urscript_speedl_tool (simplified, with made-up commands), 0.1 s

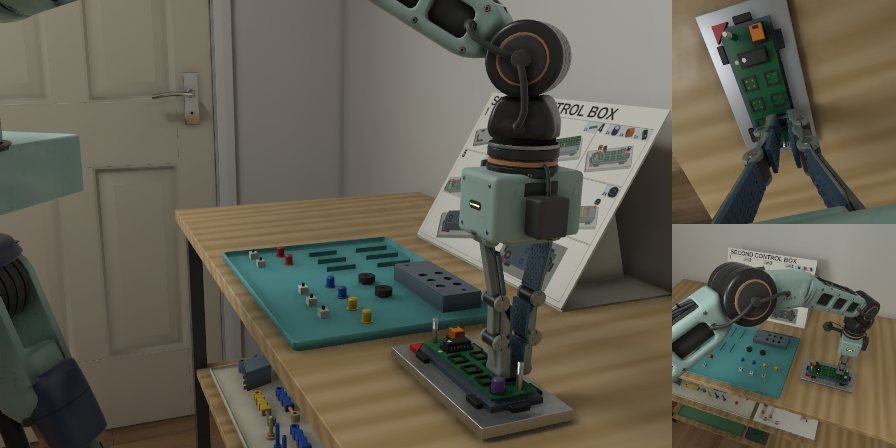R 171 286 634, 0 100 0, 93 0 36, 11. Base. Camera 338, 0 24 97, 100 0 0

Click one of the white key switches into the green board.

speedl(in_tool([0.000, 0.000, 0.000, 0.00, 0.00, 0.00]), a=5)
rq_move(255)
set_base([0.000, 0.000, 0.00])
